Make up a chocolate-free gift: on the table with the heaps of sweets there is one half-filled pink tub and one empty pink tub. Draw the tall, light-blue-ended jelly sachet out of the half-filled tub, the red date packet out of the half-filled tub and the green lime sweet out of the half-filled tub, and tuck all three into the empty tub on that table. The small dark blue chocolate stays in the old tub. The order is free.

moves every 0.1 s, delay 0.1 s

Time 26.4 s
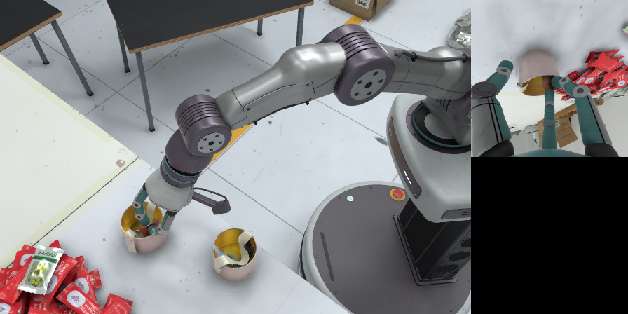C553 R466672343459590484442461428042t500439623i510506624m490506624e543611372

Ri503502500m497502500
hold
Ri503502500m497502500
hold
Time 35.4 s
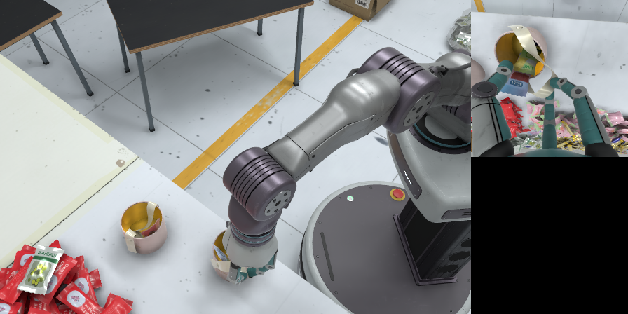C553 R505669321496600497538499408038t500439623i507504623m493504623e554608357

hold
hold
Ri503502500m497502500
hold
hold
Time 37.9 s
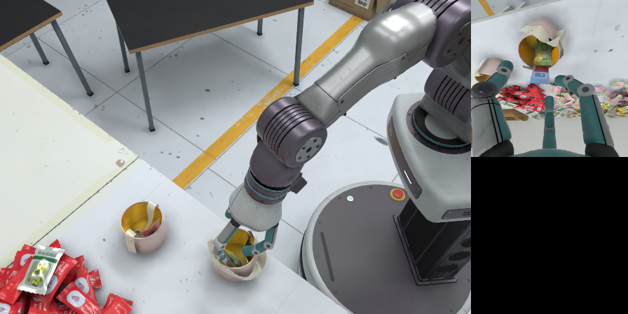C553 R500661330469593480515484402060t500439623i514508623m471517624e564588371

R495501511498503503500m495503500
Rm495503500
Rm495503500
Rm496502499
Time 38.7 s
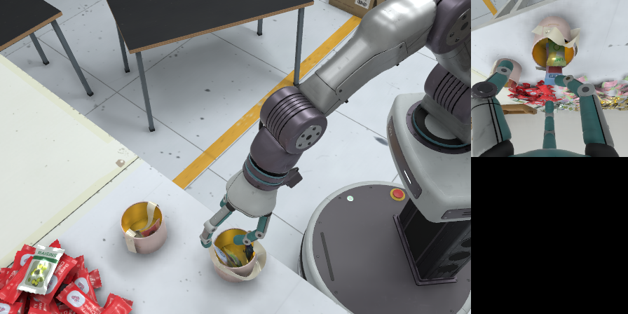C553 R498662333465591479512482402067t500439623i514508623m462522623e565587372

R501512501
R501517501
R501519501
R501518501
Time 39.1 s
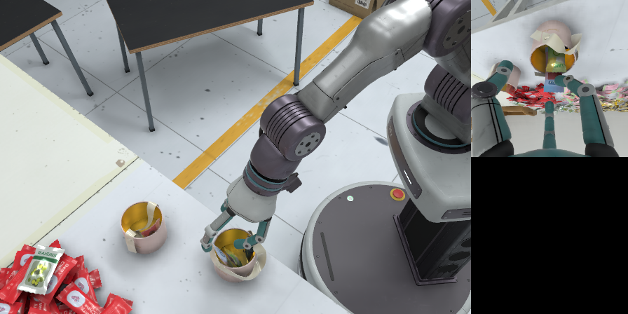C553 R499667333465591479512482402067t500439623i514508623m462522623e563589371

R501515501500501500500
R501512502
R501508502
R501504502500500500500
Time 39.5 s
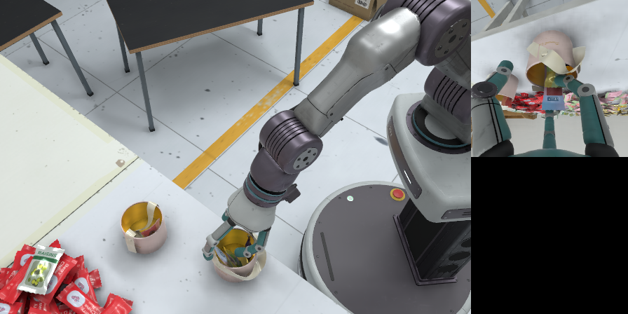C553 R499673333465591479511482402067t500439623i514508623m462522623e561591370

hold
R500499501
hold
hold
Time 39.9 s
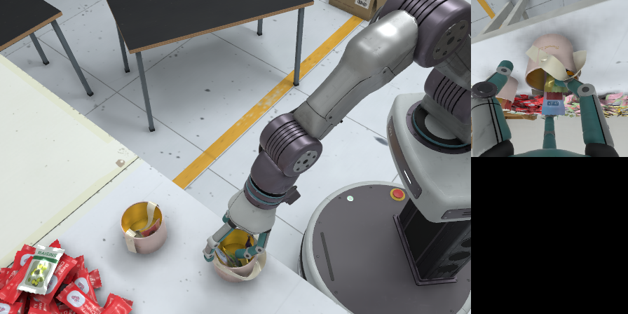C553 R499674333465591479511482402067t500439623i514508623m462522623e561591370

Rm505497500
hold
Rm505497500
Rm504497500
Rm504498500
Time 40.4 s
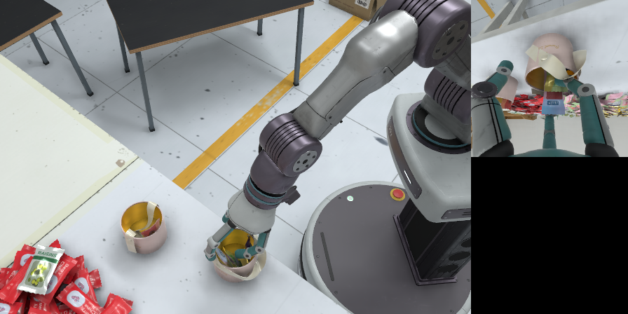C553 R499674333465591479511482402063t500439623i514508623m467519623e561591370

Rm504498500
Rm504498500
hold
hold
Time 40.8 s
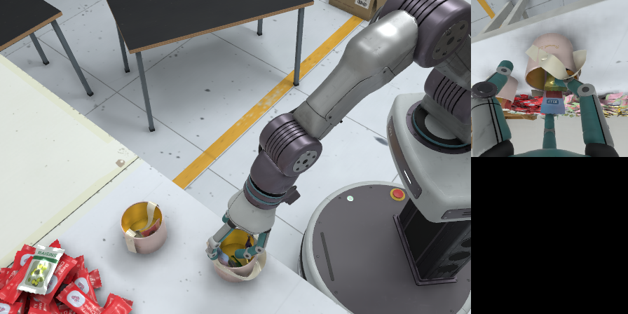C553 R499674333465591479511482402060t500439623i514508623m471517623e561591370

Ri498499500m502499501
Rm502499501
Ri498499500m503499501
Rm503498500
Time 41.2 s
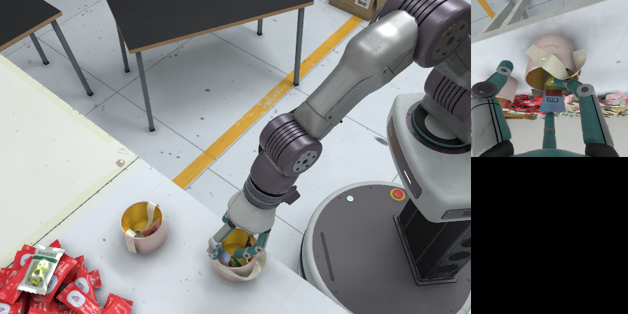C553 R499674333465591479511482402058t500439623i512507623m473516624e561591370

Rm504498500
Rm504498500
Rm504498500
Rm504498500
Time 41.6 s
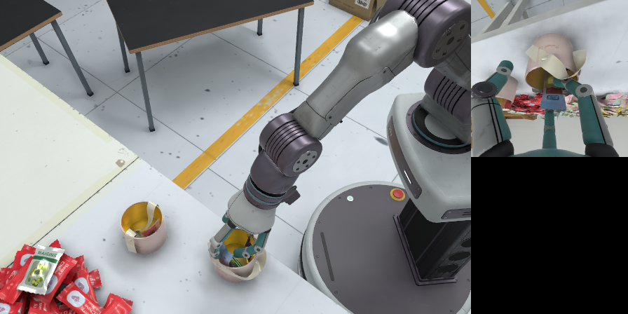C553 R499674333465591479511482402054t500439623i512507623m477513624e561591370

Rm504498500
Rm504497499
Rm504498499
hold
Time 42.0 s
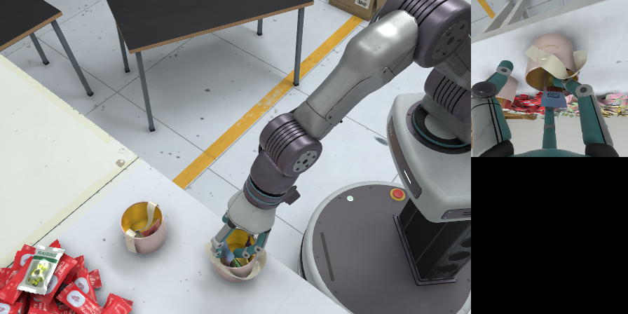C553 R499674333465591479511482402051t500439623i512507623m481511624e561591370

hold
R501501501
R502503501
R501503501
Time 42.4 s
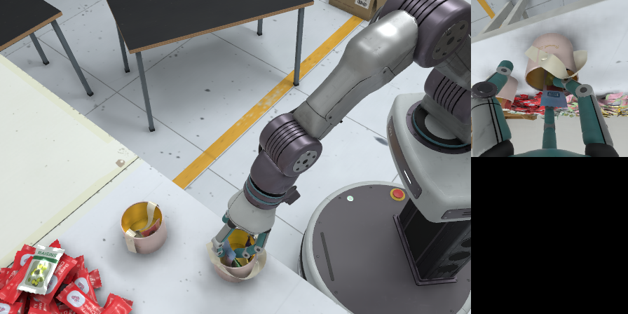C553 R499674333465591479511482402049t500439623i512507623m483510623e561591370

hold
hold
hold
Ri497498500m503499500
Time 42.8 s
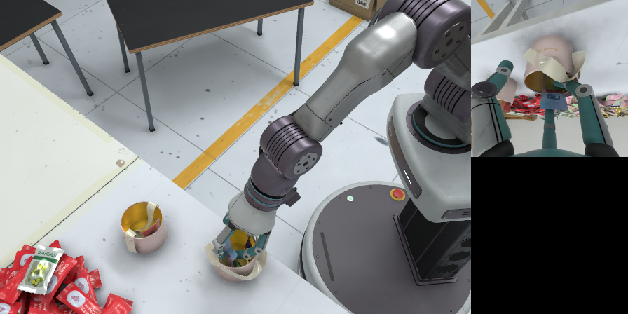C553 R499675333465591479511482402049t500439623i512507623m483510623e561591369

hold
hold
Ri497498500m503498500
hold
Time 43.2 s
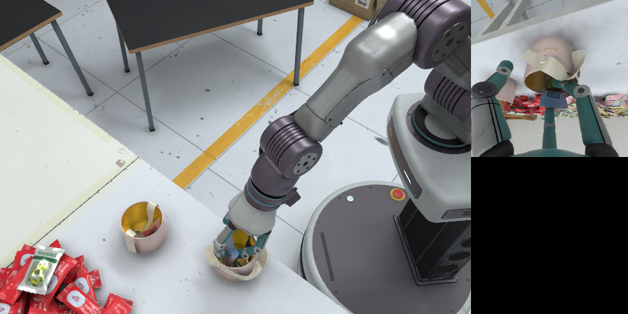C553 R499675333465591479511482402046t500439623i509505623m485509623e561591369

Ri497498500
Rm503498500
hold
hold
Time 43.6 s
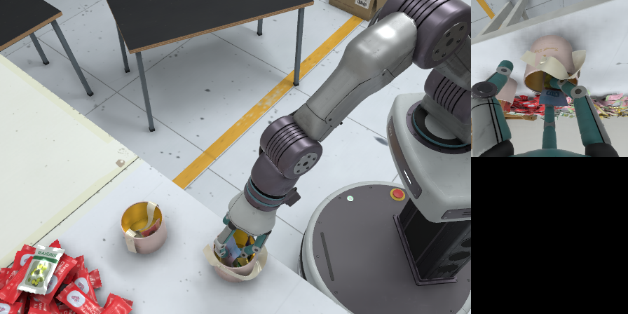C553 R499675333465591479511482402042t500439623i507504624m488507623e561591369

Rm503498500
hold
hold
Rm503498500
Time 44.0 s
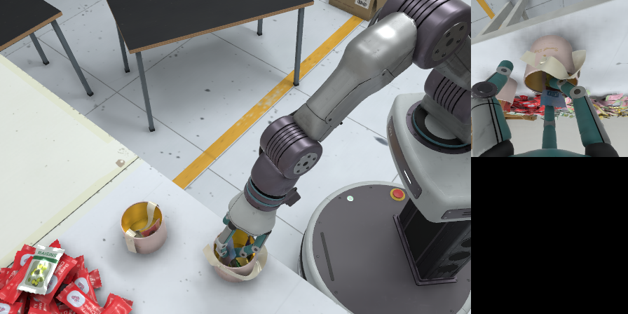C553 R499675333465591479511482402040t500439623i506504624m490506624e561591369

Rm503498500
Rm504498499
hold
hold
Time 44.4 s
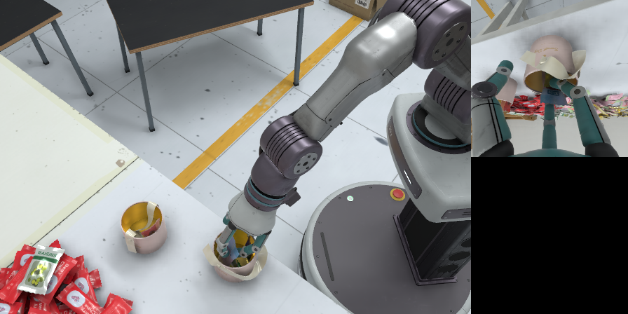C553 R499675333465591479511482402040t500439623i507504624m491505625e561591369

hold
hold
hold
hold
